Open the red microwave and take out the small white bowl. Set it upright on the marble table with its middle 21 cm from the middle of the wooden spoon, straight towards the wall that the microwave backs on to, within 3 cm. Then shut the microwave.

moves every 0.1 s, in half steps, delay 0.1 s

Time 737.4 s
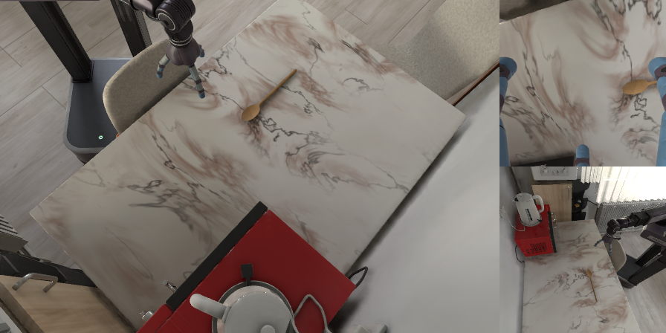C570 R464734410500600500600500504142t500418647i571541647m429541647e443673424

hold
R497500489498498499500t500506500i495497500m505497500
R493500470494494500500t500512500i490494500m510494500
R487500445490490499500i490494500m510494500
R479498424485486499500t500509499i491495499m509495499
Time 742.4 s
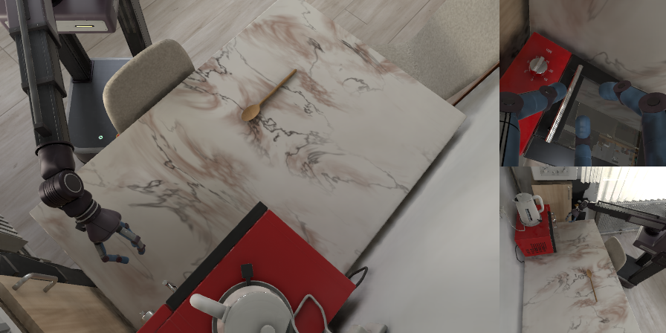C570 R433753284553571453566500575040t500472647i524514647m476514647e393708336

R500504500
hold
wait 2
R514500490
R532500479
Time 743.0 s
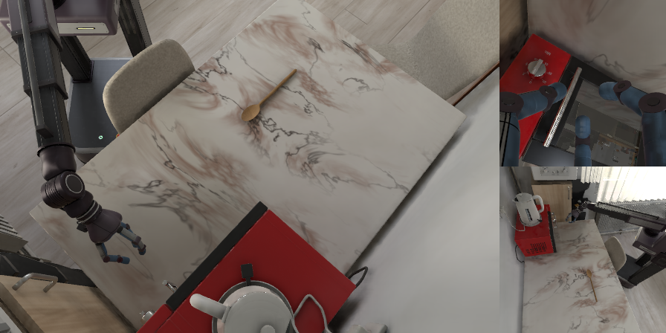C570 R433754284553571453566500575040t500472647i524514647m476514647e392711337

R556500464500502500500
R569502455
R576500449
R575500451500502500500
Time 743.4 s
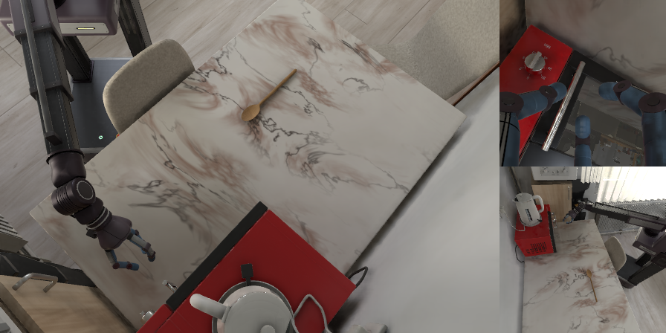C570 R441754279552571453567500574040t500472647i524514647m476514647e400711331

R565500456
R553500461
R544500464
R539500464
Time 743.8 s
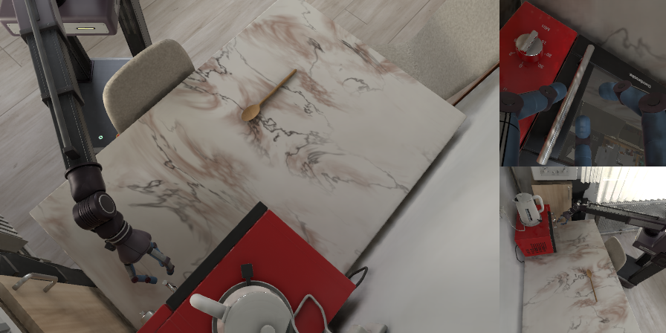C570 R453755271552571452568500574040t500472647i524514647m476514647e411711323

R533500469
R528500473
R518500483
hold
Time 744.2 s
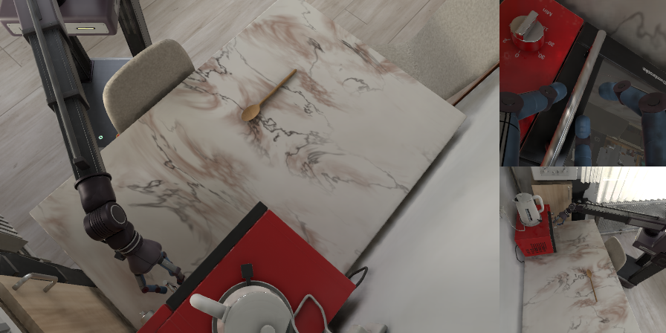C570 R459755265552571452568500574040t500472647i524514647m476514647e417711317

hold
hold
R501500498t500503500i497499500m503498500
R502500494t500505500i495497500m505497500
R504500493
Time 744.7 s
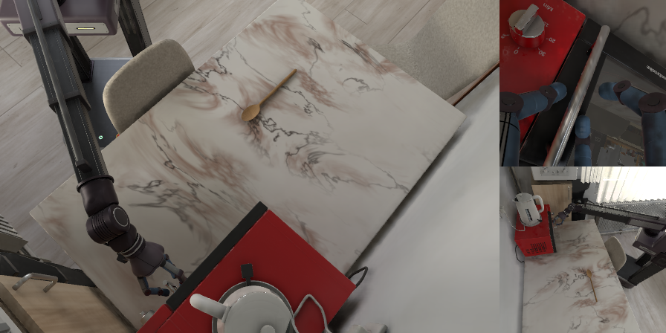C570 R460755264552571452568500574040t500472647i524514647m476514647e418711316

R505500491t500505500i496497500m505497500
R505500491t500505500i495497500m505497500
R504500493t500505500m505497500
R504500495t500505500i495497500m505497500
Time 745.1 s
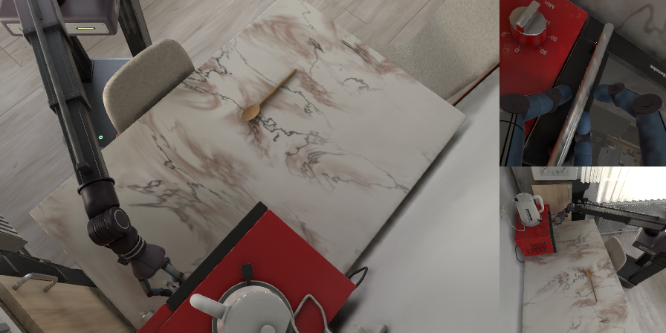C570 R461755262552571452568500574027t500478647i519511647m482510647e419711315

Rt500505500i495497500m505497500
Rt500505500i495497500m505497500
R500500500500502500500t500505500i495497500m505497500
R494500506500504500500t500505500i495497500m505497500
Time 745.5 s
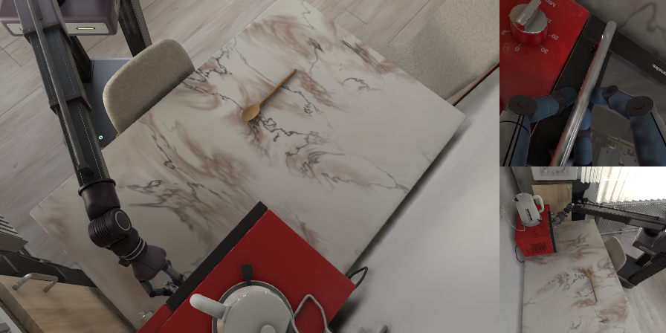C570 R462755262552571452568500574014t500485647i513508647m487507647e420711314

R487500515500508500500t500505500i495497500m505497500
R479500527500514500500t500505500i495497499m505497499
R473500537500518500500t500500499i495497500m505497500
R466500552500522500500t500506497i494496496m506496496
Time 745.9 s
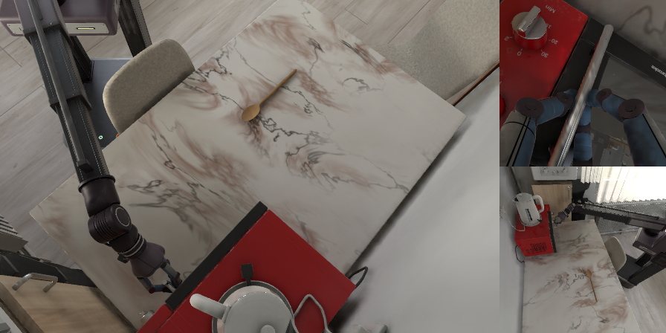C570 R460755264550571450571500571004t500488648i508505647m493504647e419711317

R457500566500528500500t500515491i483490488m516491488
R453500577500534500500t500523486i475486478m525486478
R454500588498538499500t500522486i474486477m527486477
R457500598498540499500t500519489i477488481m524488481
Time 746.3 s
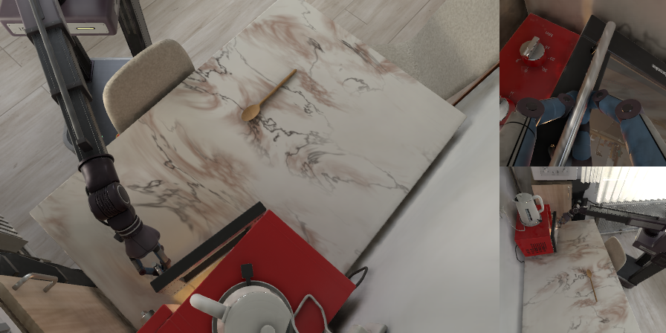C570 R453755274541571443581500558000t500492645i506502645m495501645e417711332

R462500601500540500500t500512493i484492489m517492488
R468498603500542500500m516492489
R476500604500542500500t500514492i482491487m519490486
R483498604500542500500t500517490i479489484m522489483
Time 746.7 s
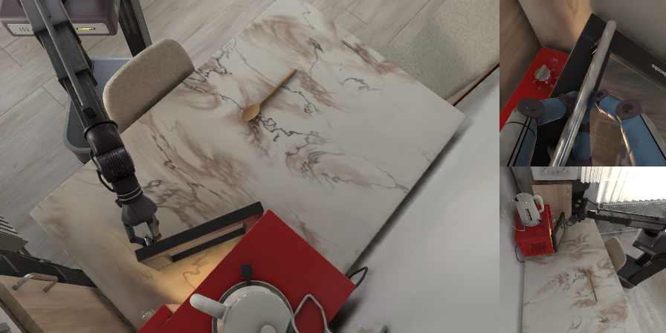C570 R445755291526570434593500537000t500492645i506502645m495502645e417711354

R489500604502542501500t500511494i485493490m515493490
R497500604502542501500t500509496i488494493m512494493
R504500602502542501500
R511500602500540500500m513494492
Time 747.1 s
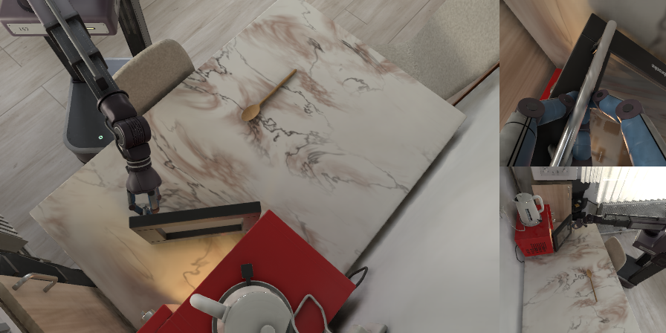C570 R442755310508571430599500512000t500492645i506502645m495502646e423711374

R517500602500540500500t500511494i486493491m515493490
R523500602500542500500t500513493i483491488m517491488
R530500600500542500500t500512494i485492490m516492490
R538500597500542500500t500513493i483491488m517491488
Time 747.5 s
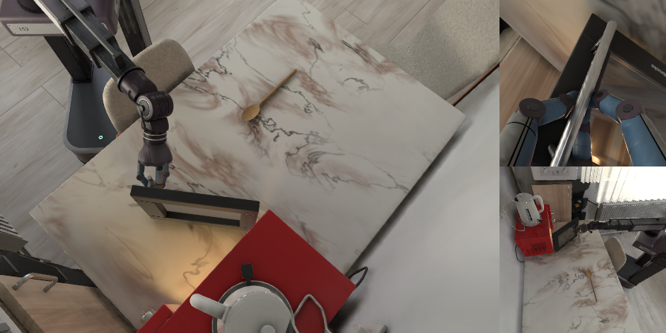C570 R444754329491571430599500487000t500492646i506503646m495502646e433711390

R543502594500540500500t500515491i481490486m520489485
R548502592500540500500t500517489i478488483m522488482
R553502589500542500500t500519488i476487481m525486480
R560500585502542501500t500520486i474485477m527485477
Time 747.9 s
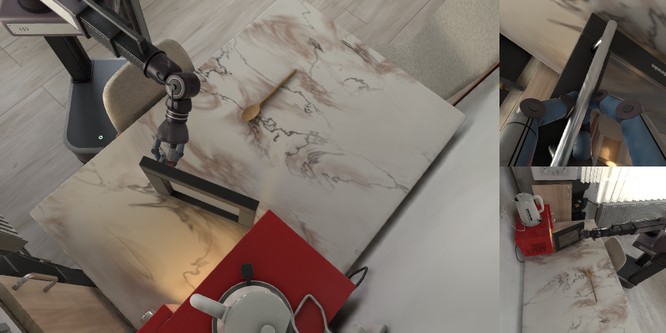C570 R451755346473570434593500462000t500493646i506503646m495502646e448711402

R564500580502542501500i474485478
R566500574502538501500t500518488i476487480m524487480
R565500566500536500500t500516490i479488484m522488483
R558500553501532498500t500510494i485492490m516492489
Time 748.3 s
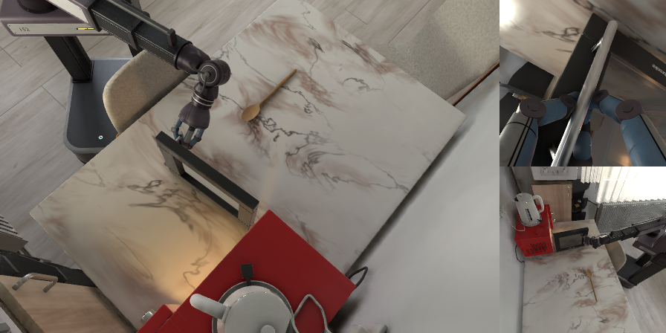C570 R461754361457570443580500440000t500493645i505503645m495502646e466711409

R551500542503526499500t500508496i488493492m513493492
R538500531502520501500t500511494i485492490m516492489
R527500521502514501500t500513492i482490487m519490487
R515500511500508500500t500516491i479489485m521488484
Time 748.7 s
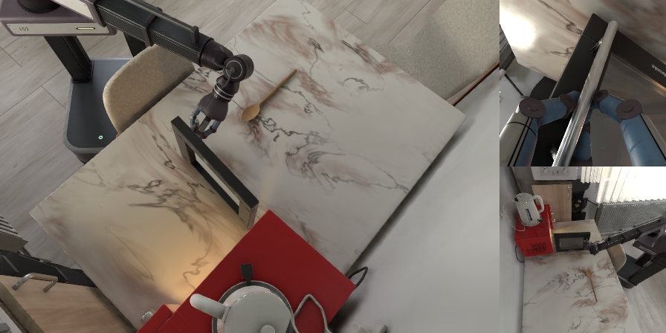C570 R471754370449571451569500427000t500492646i506503646m495502646e480711411

Rt500518489i477487482m524487481
Rt500520487i475486479m526486478
R500500500t500518488i476487481m524487480
Rt500511493i484491488m516490488
Rt500507496i489493492m512493492
R502500501t500499497i497497495m503497495
R504500501t500486500i512506500m488506500
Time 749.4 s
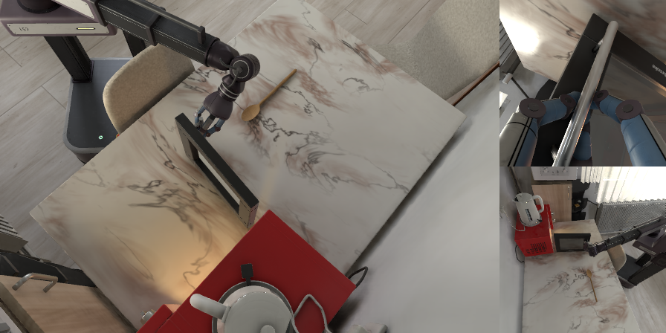C570 R473755371447571453566500425000t500492645i506503645m495502646e483711412

R506500502t500481500i522512501m478512501
R506500502t500480502i522512503m478513503
R506500502t500486502i515509502m483511502
R506500502t500493501m493505501
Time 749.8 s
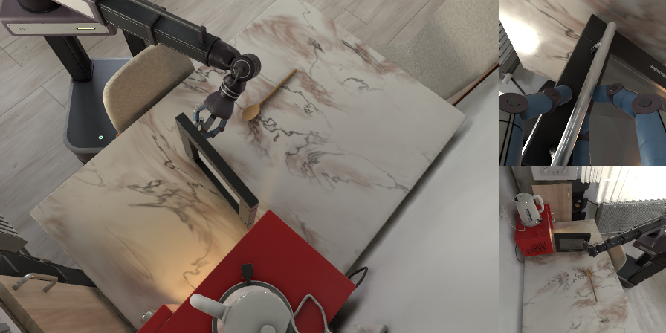C570 R474755372447571453566500425033t500475645i522511646m479511646e484711412

R506500502i502502500m498502500
R508500503i500501500m501500500
R513500511t500501500i499500500
R523500520
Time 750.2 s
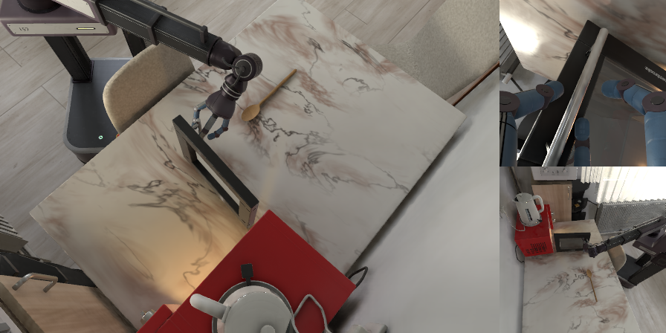C570 R475755372447571453566500425048t500468646i528515647m472516647e485711412

R536500533
R547500543i499500500m501500500
R552498559500496500500
R546498570500492500500
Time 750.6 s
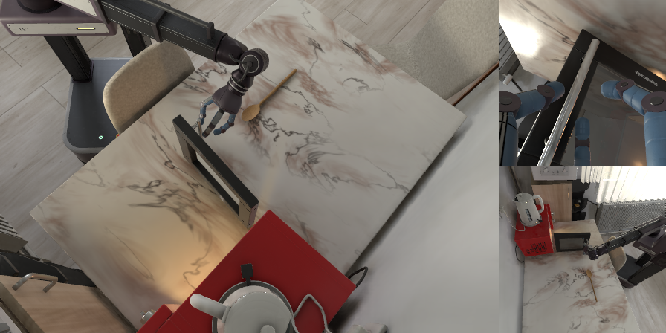C570 R480755377447571453566500425046t500469646i527515647m473515647e490711416

R515498576500480500500
R476496572499468502500
R428496552499458502500
R396496527497456501500
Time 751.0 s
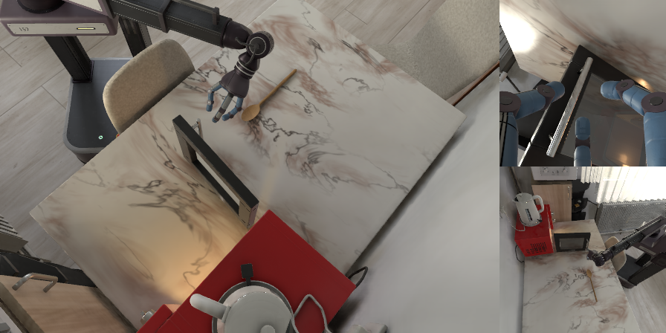C570 R485754389452570447574500432046t500469646i527515647m473515647e491711430

R379496498497456501500
R374494480497456501500
R377494464497454501500
R381492452496454501500
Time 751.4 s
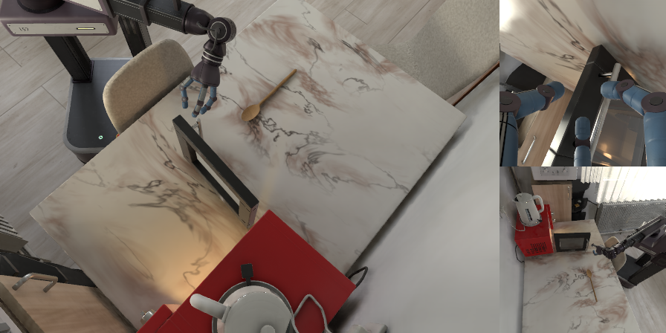C570 R465754391467569435589500455046t500469646i527515647m473515647e462711440

R392492437496456501500
R405494424496456501500
R426496410497456501500
R445496400497454501500
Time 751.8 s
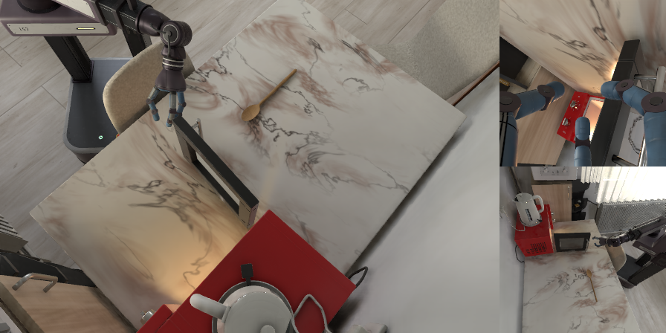C570 R446753380486567427598500481046t500469646i527515647m473515647e433711437

R471496389498454499500
R495496382498456499500
R517496377498458499500
R532494376498458499500
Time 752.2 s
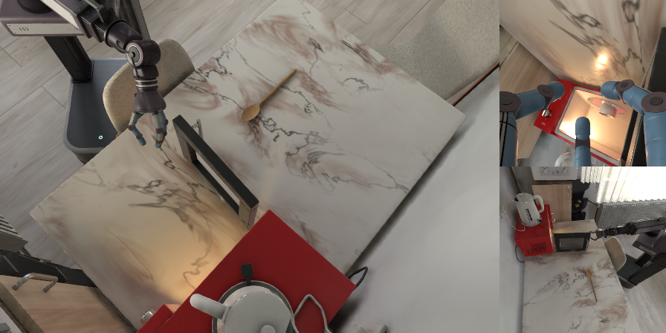C570 R440752361507567426600500510046t500469646i527515647m473515647e417711423

R546494378496460499500
R556494382496462499500
R565498385498466499500
R570498388498466499500
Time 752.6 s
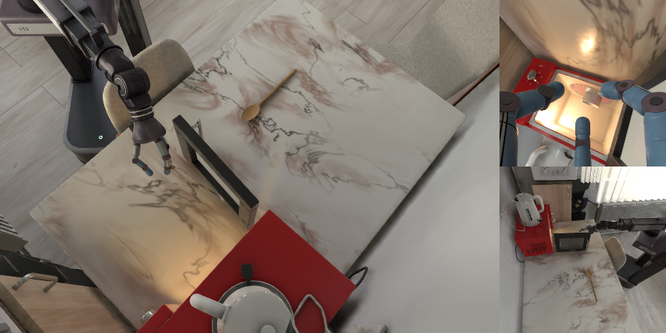C570 R449751337528565430593500536046t500469646i527515647m473515647e417711396

R574496392498468499500
R575496394498468499500
R577496395498470499500
R576498399500470500500
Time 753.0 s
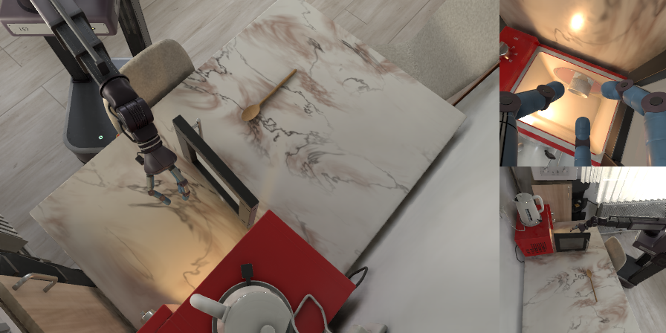C570 R461751320540565435585500552046t500469646i527515647m473515647e422711380

R570498409500474500500
R559498423500478500500
R547496442498482499500
R535496457498488499500
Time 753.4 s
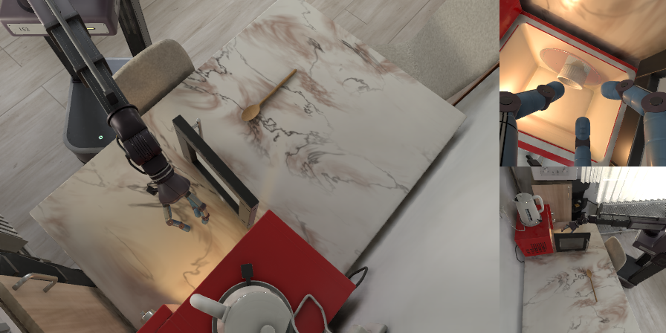C570 R474751303550565442576500565046t500469646i527515647m473515647e430711359

R518498477500492500500
R508498490
hold
hold
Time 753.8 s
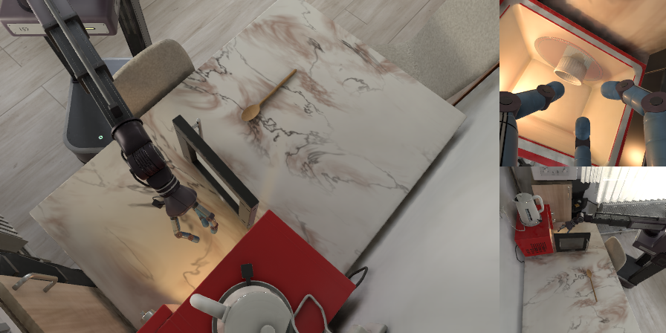C570 R479751298553564445571500570046t500469646i527515647m473515647e432711352

R500500500
R500502500
R500510500e499512502
R500524500e499526502
R500544500e502540501
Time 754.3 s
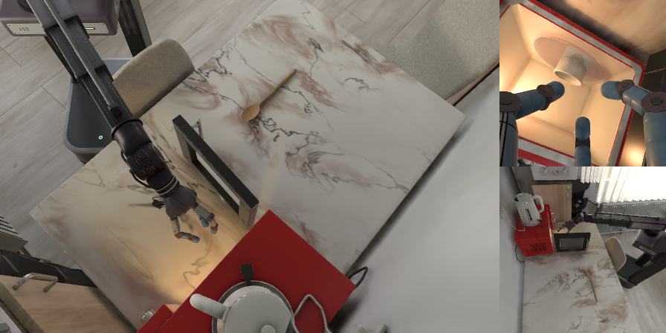C570 R479751298553565445571500570046t500469646i527515647m473515647e432711352

R500558500e503550497
R500566500e503554497
R500566500e503554497
R500562500e503554499
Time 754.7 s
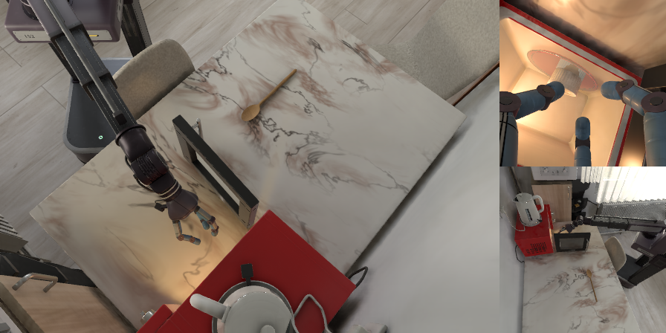C570 R479761298553566446571500570046t500469646i527515647m473515647e433719352

R500558500e500554500
R500550500e497554503
R500536500e496542505
hold
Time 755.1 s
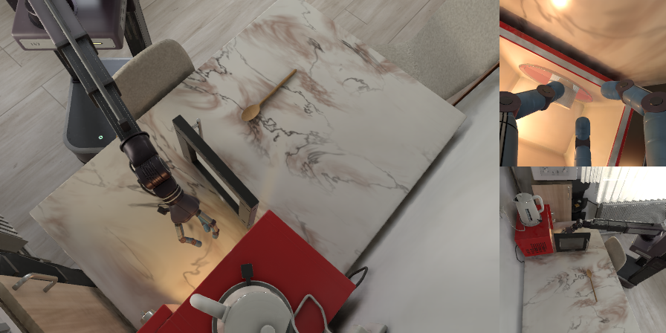C570 R479771298553565446571500570046t500469646i527515647m473515647e433729352

hold
hold
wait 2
R514498490496496501500
R532494479493492502500
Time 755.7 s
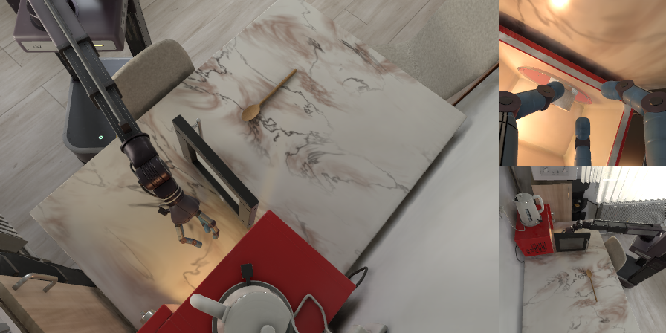C570 R479772298553564445571500570046t500469646i527515647m473515647e432732352

R556490464489486503500
R571488456486480504500
R585486448482476504500
R592484444480476504500
